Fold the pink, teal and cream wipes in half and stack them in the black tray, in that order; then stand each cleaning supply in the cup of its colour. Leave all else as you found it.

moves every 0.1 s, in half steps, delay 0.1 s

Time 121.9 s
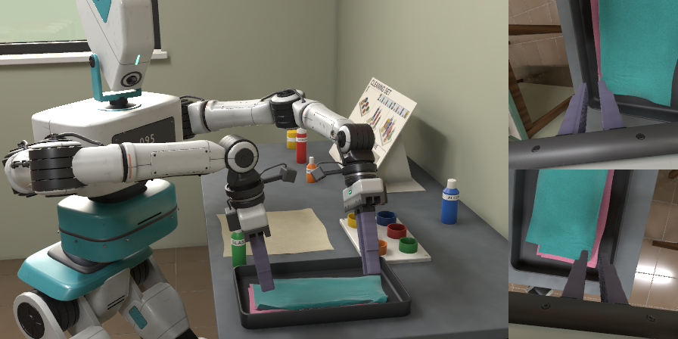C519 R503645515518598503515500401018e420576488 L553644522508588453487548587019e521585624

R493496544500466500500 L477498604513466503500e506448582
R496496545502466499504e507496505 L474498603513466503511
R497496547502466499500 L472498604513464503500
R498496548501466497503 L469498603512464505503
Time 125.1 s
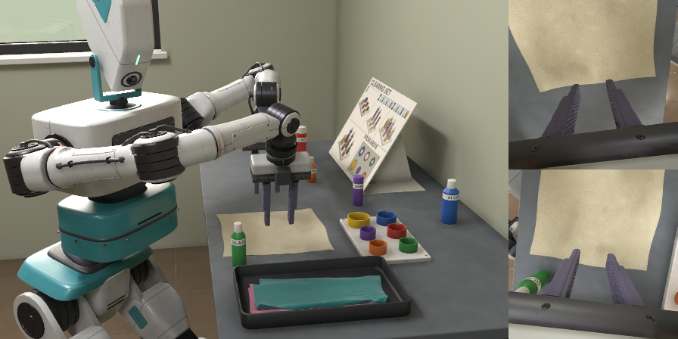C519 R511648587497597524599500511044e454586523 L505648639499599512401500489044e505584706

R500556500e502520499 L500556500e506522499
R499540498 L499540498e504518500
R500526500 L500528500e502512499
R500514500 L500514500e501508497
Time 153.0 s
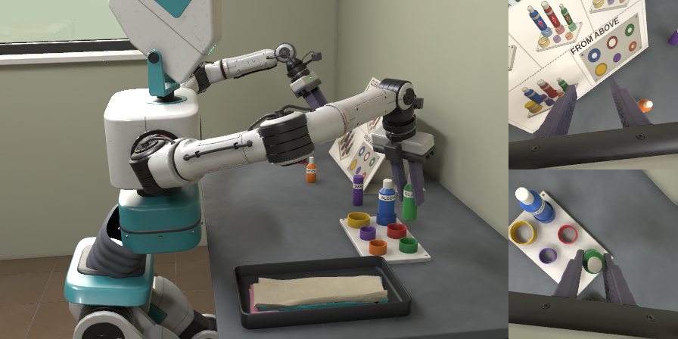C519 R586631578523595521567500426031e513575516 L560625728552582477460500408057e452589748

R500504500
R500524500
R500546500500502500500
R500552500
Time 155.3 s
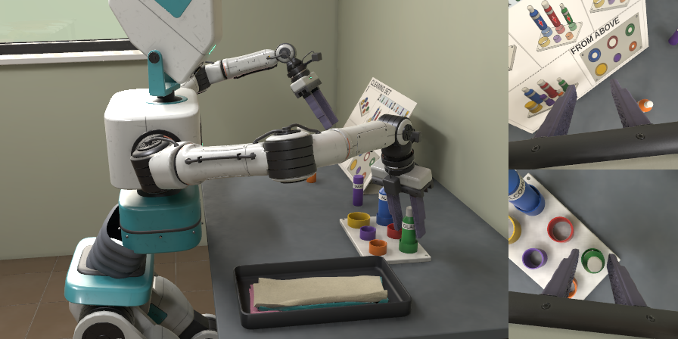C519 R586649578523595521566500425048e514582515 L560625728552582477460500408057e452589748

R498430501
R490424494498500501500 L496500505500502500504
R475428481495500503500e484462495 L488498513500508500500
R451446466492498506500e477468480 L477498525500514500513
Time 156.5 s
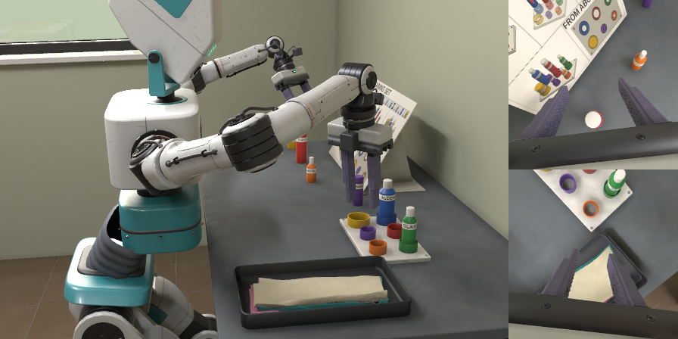C519 R552622555507600506571499430048e496572498 L544623746543582462433500426082e447590749

R448494464492498511500 L477498525500514500500
R469496478495498507500 L487498514500508500500
R487498491 L495500507
R498500496499500503500
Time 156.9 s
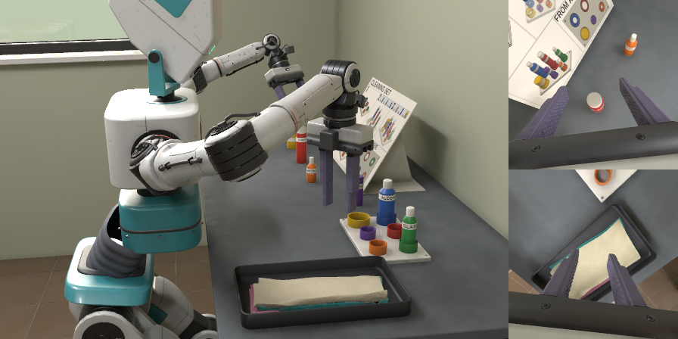C519 R540621547501600500573499431048e491573493 L539622752538581456425500434086e449590749

hold
hold
L500518500
L501540502
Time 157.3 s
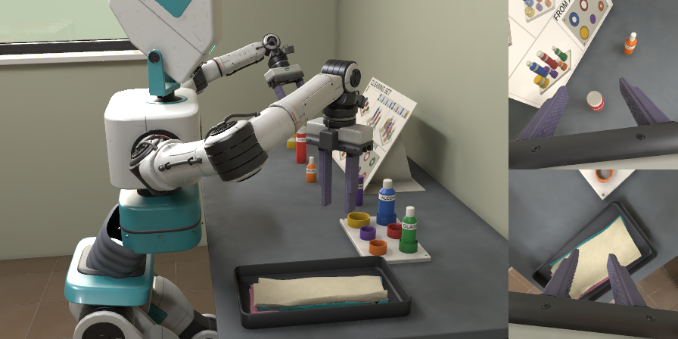C519 R540621546500600500573500431048e491573493 L539623752538582457425500434086e449590749

L499558503
L499566503500500500482
L499566503
L500558500500500500468
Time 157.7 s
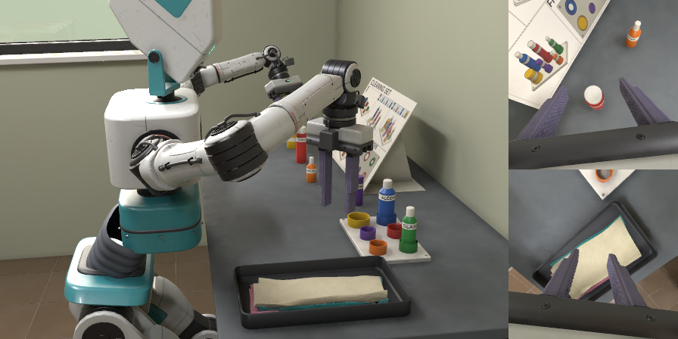C519 R540621546500600500573500431048e491573493 L539634752538582457425500434086e447593749

L500544500
L500532500
L500516500
hold
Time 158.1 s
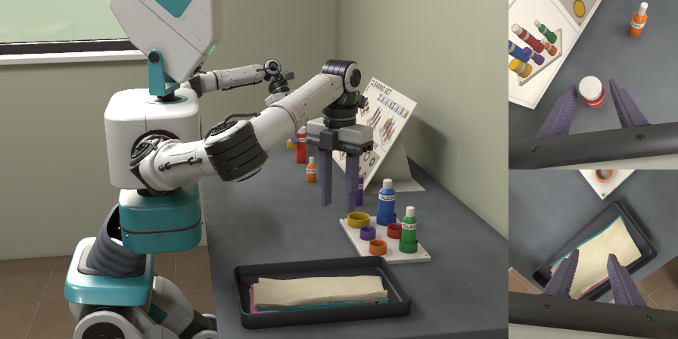C519 R540621546500600500573500431048e491573493 L539645752538582457425500434054e445596750

L500500500
L500500500500500500477
hold
hold
hold
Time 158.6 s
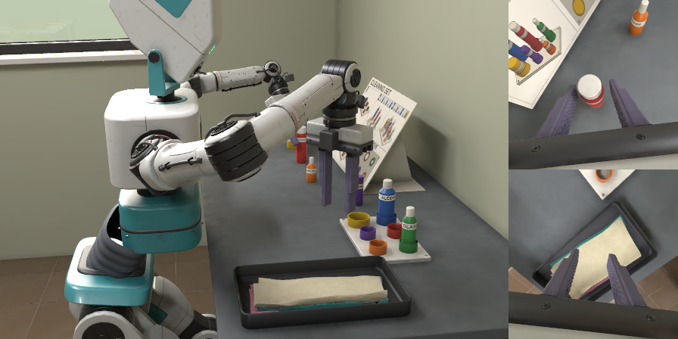C519 R540621546500600500573500431048e491573493 L539645752538582457425500434054e445596750

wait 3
L500500500500500500495
hold
hold
L500476500
L501450497
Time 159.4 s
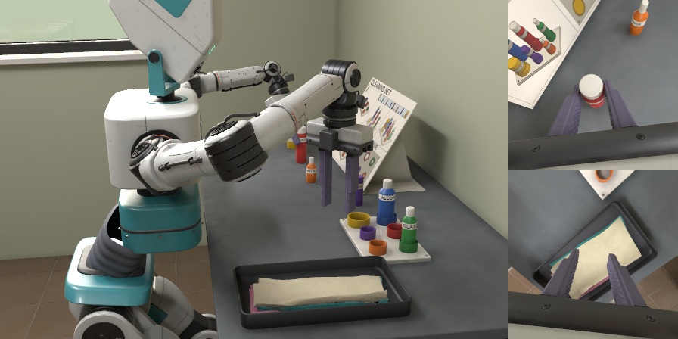C519 R540621546500600500573500431048e491573493 L539645752538582457425500434035e445596750

L504424489
L506408481500502500500
L508402476
L510402470500504500500e524464490
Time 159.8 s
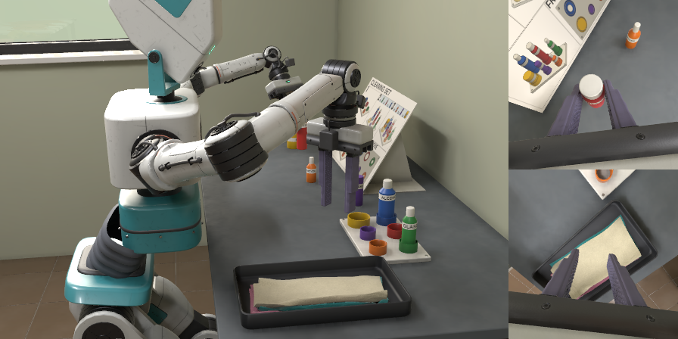C519 R540621546500600500573500431048e491573493 L539630750538582457425500434035e447593749

L512406458500504500500
L517414444500504500500
L521436427500506500500
L525456413500508500500
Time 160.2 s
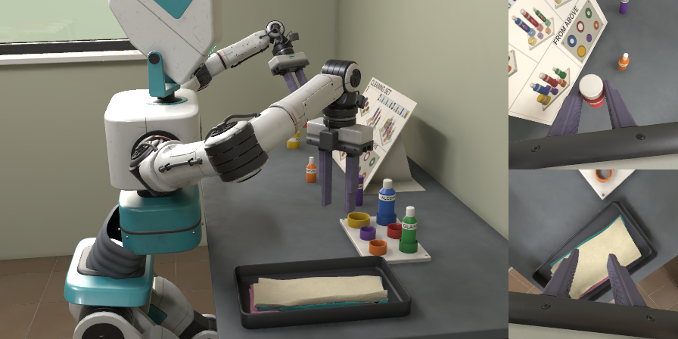C519 R540621546500600500573500431048e491573493 L542609741536582456423500436035e453585747

L530476404499508498500
L530490400499508498500
L529498398500508500500
L530500400498508501500
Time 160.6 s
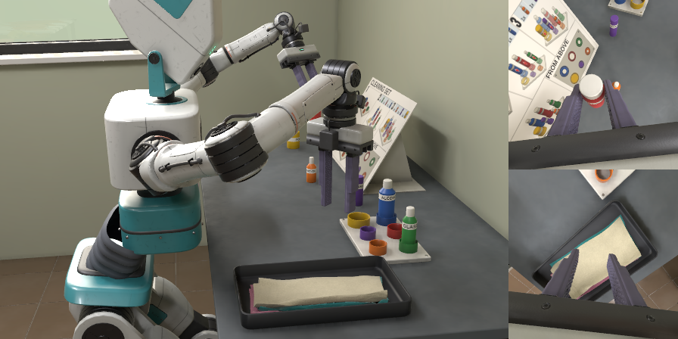C519 R540621546500600500573500431048e491573493 L548603720534582454419500441035e458582745

R500500500 L530500400497508499500e535484485
L530500400499508498500
L530498400499508498500
L530500400500508500500
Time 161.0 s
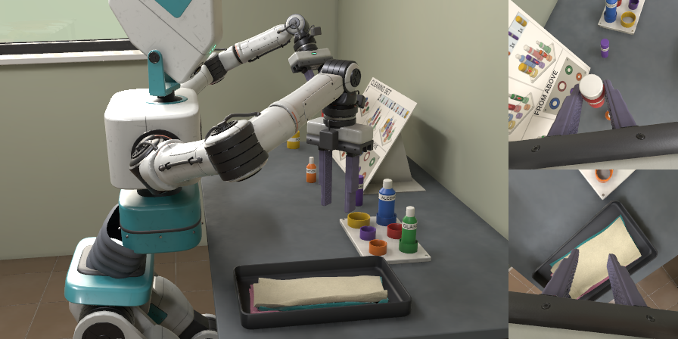C519 R540621546500600500573500432048e491573493 L554603697531582452416500446035e466579741

L530498400500508500500
L530498400499508498500
L530500400499508498500e547482460
L530500400499508498500e547482456
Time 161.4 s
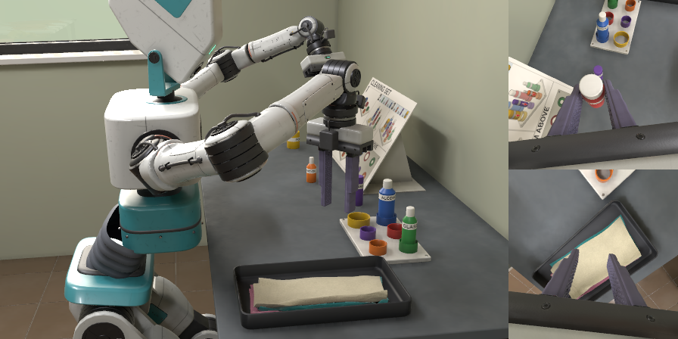C519 R540621546500600500573500431048e491573493 L561603675528582450413500451035e477577734

L530498400499508498500e549484450
L530498400499508498500e549488446
L530498400498508496500e547490442
L530498400498508496500e546490436
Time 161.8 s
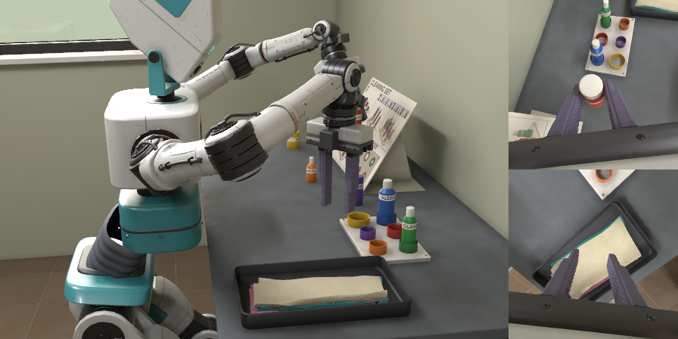C519 R540621546500600500573500431048e491573493 L567603652525582448410501457035e489573722

L530500400499508498500
L530500400499508498500
L530500400498508496500
L530502400498506496500
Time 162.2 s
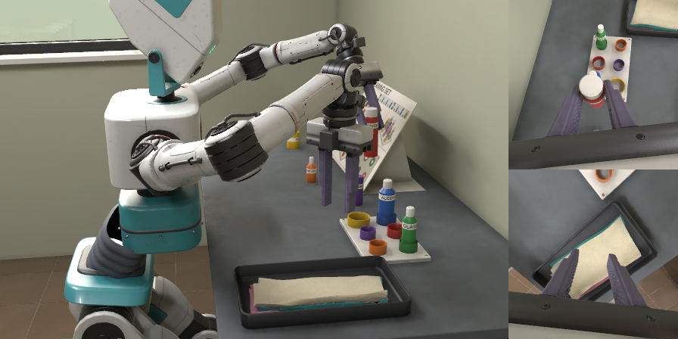C519 R540621546500600500573500431048e491573493 L574603629522581446407501463035e499571705

L529512402499506498500
L529526407499508498500
L525548418500506500500
L521568431500504500500
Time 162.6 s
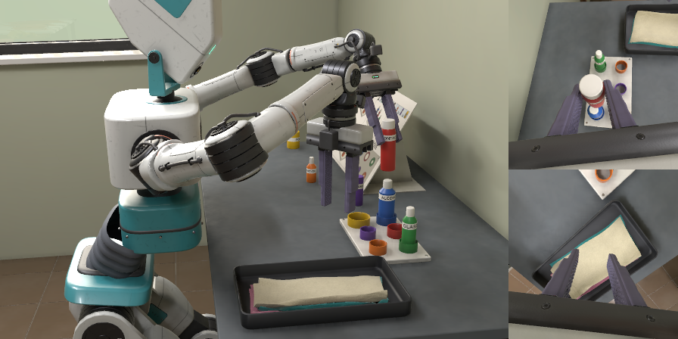C519 R540621546500600500573500431048e491573493 L580606607520581444405502469035e507573685

L516582452500502500500
L510586470501502502500
L504572487502502504500
L501550493
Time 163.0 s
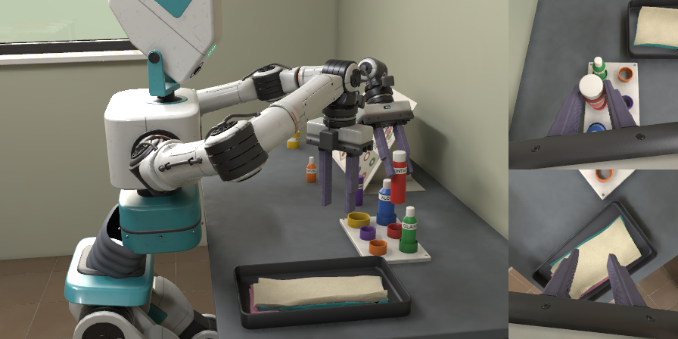C519 R540621546500600500573500431048e491573493 L584624596517581445404501472035e510582674

L501524497
hold
hold
hold
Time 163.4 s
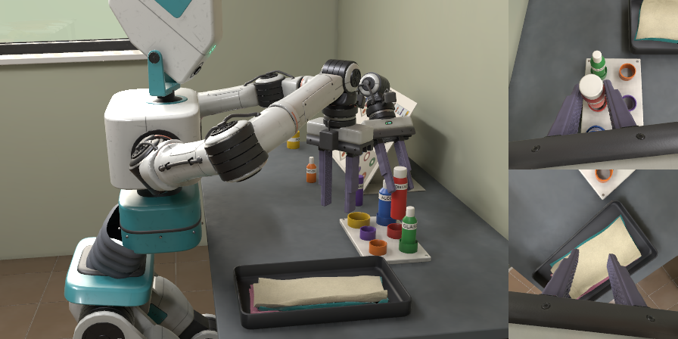C519 R540621546500600500573500431048e491573493 L584631595516582445404500472035e511585673

hold
L498516501
L497532499
L500536500
L500532500
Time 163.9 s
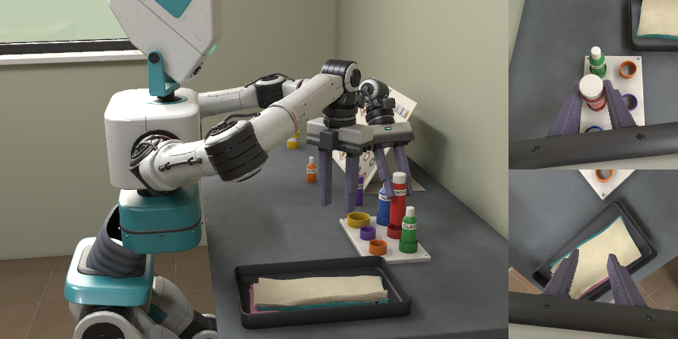C519 R540621546500600500573500431048e491573493 L584635595516582445404500472035e511587674

L499532498
L500532500
L500520500
hold
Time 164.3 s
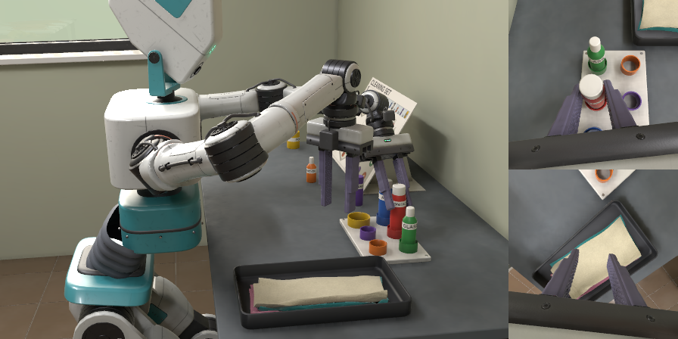C519 R540621546500600500573500431048e491573493 L584642595516582445404500472035e512590675

hold
L500500500500500500517
hold
hold
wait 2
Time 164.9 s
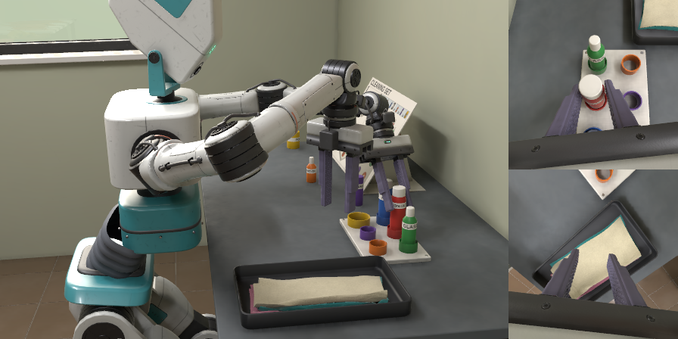C519 R540621546500600500573500431048e491573493 L584642594516582445404500472050e512591675

hold
L500496500
L500476500
L500454500
L499434503
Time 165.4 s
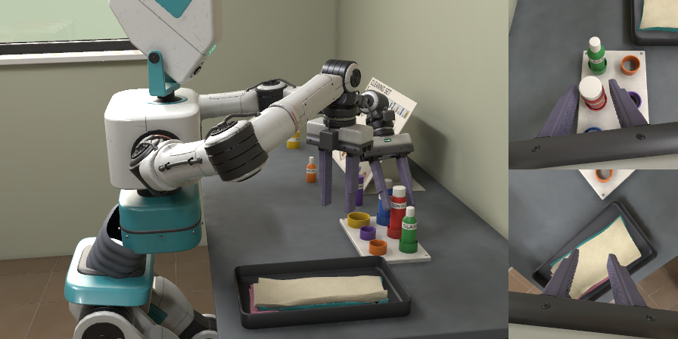C519 R540621546500600500573500431048e491573493 L584640594516582445404500472052e511590675

R498500501 L496424506500500500503
R491500500 L489436530500496500500e489458535
R483500502 L479458560500492500507
R477498503 L468484583501488502500
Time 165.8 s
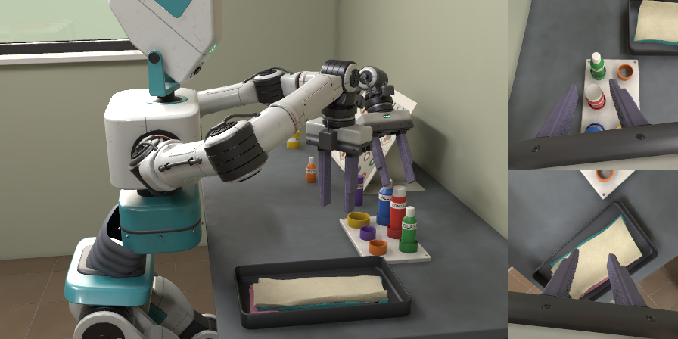C519 R539621546500600500573500431048e490573493 L582625597517582445404500471055e510582677

R474500502 L464504592501488502504
R474500502 L463510595500488500500
R474500502 L461512596501488502504
R474500502 L460512594501488502500
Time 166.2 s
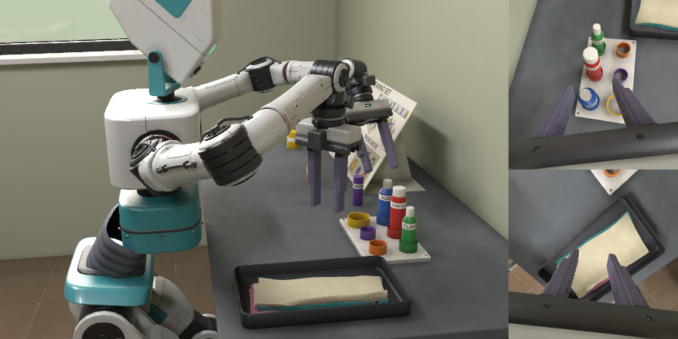C519 R534621547500600500573500431048e488574491 L575624617523582447408501461063e504579702

R473500500 L463512595501488502504
R472500503 L461512596501488502500e442498576
R472500503 L463510595501486502500
R474500502 L463510595501486502500
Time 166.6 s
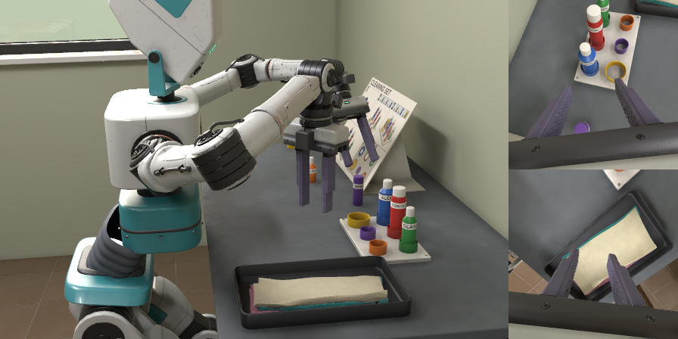C519 R528621547500600500573500431048e486575489 L567627639528582450412501452071e492579721

R474500502e485496492 L464512597501488502504
R473500500 L463512595501488502500
R473500500 L463510595501488502500
R474500502 L463510595500488500500
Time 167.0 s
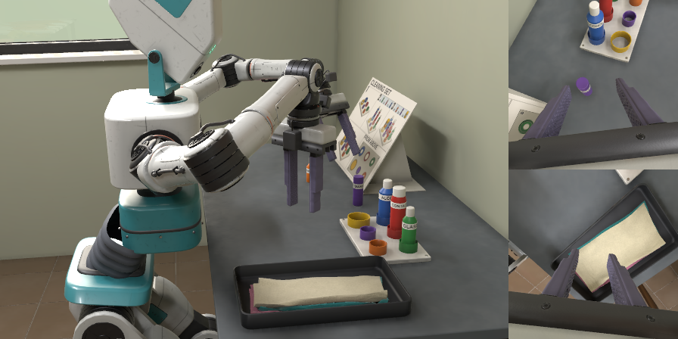C519 R522621548500600500573500431048e483575487 L559629660532582453418500443075e476582736

R474500502 L463512595500488500503
R472500503 L461512596500486500500
R474500502 L463510595500486500500
R476500501 L465510594501488502500
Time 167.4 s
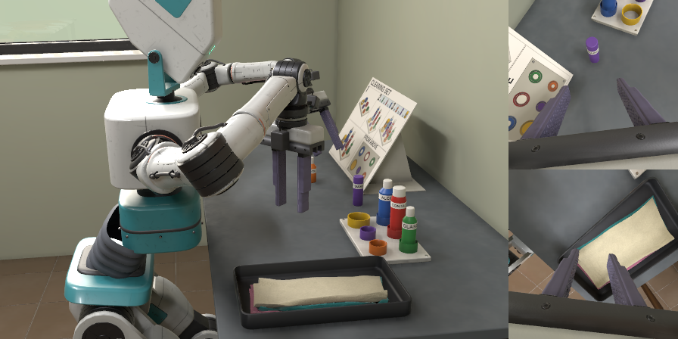C519 R516621548500600500573500431048e481576486 L550631682538582457424501435078e459588746

R476500501 L468510586501490502500
R480500501 L474508567500490500500
R487500500 L483506547500492500500
L492504524
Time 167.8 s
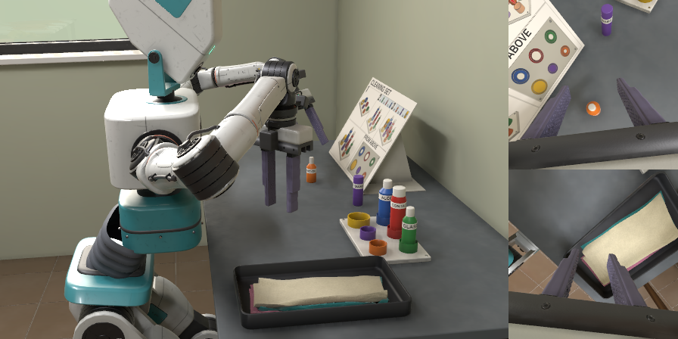C519 R511621548500600500573500431048e479577485 L543633700542582460430500429078e445593749

hold
hold
hold
L500516500
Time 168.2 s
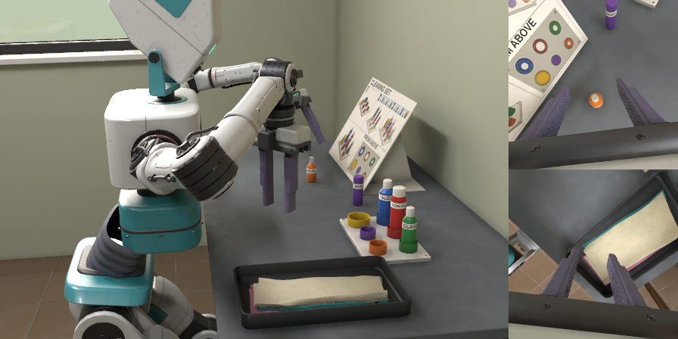C519 R510621548500600500573500431048e479577484 L542634704542582460431500428078e443593750

L500536500
L500552500
L500560500500500500484
L500558500
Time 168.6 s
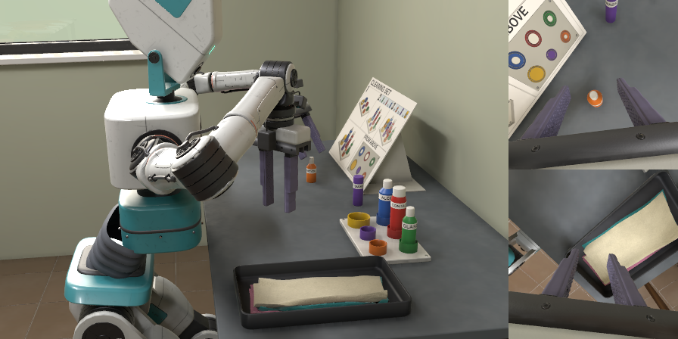C519 R510621548500600500573500431048e479577485 L542643704542582461431500428078e442595750

L500550500500500500470
L500538500e499500498
L500528500e497496499
L500514500
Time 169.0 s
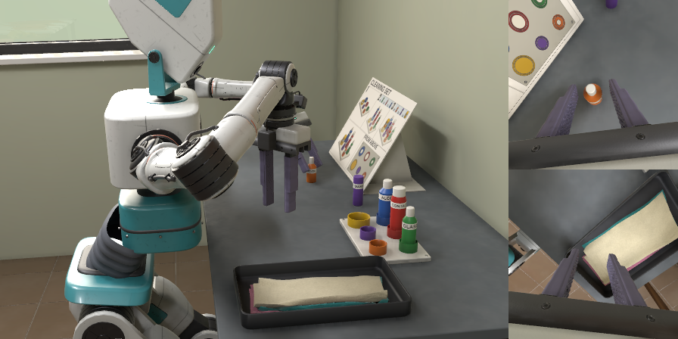C519 R510621548500600500573500431048e479577485 L543653704542582461431500428048e442596750

hold
L500500500
L500500500500500500477
hold
hold
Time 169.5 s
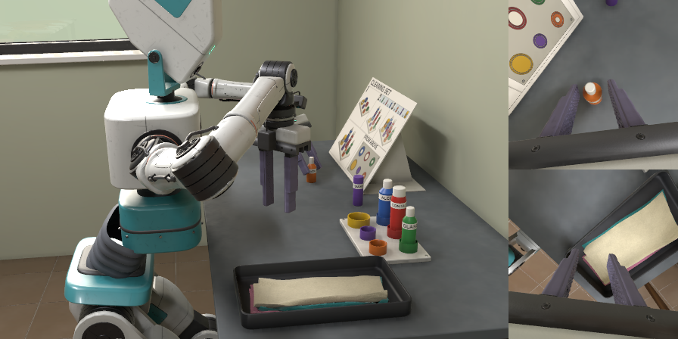C519 R510621548500600500573500431048e479577485 L542654704542582460431500428048e442596750

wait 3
L500500500500500500496
hold
hold
L501476497
L503452492
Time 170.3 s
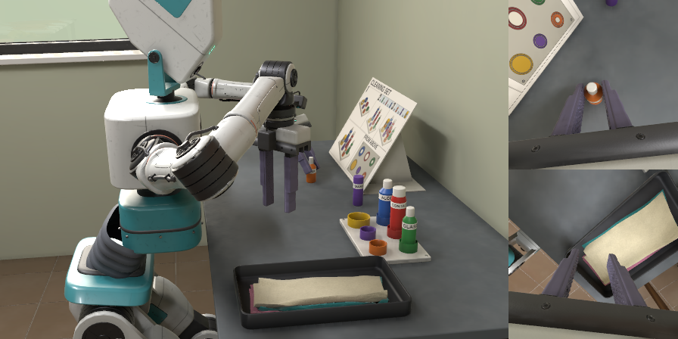C519 R510621548500600500573500431048e479577485 L542654704541582460431500428029e442596750

L509440464500502500500
L514442435500504500500
R500500500 L518462412500506500500
L521486400500506500500
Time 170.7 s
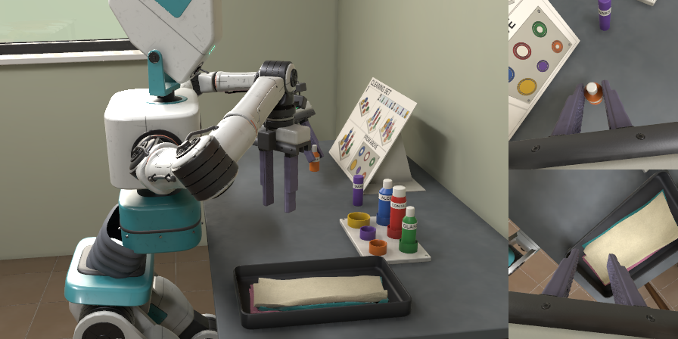C519 R510621548500600500573500431048e479577485 L545641693541582460430500429029e446593749

L522498397500506500500e566474480
L521500395497506499500
R500500500 L521498395499506498500
L521500395500506500500
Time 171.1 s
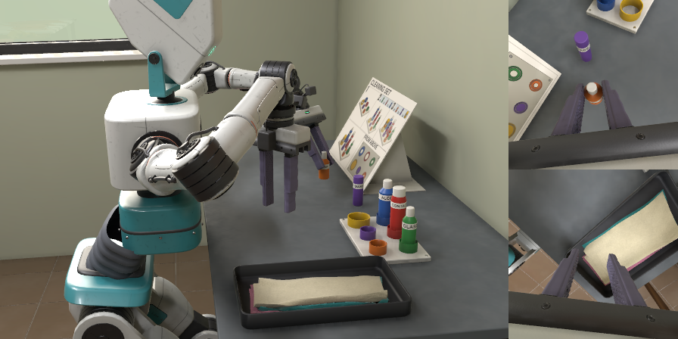C519 R510621548500600500573500431048e479578485 L549641670539582458426500432029e461588745

L522500394500506500500
L522498394497506499500
L522498397497506499500e572478443
L522498397499506498500
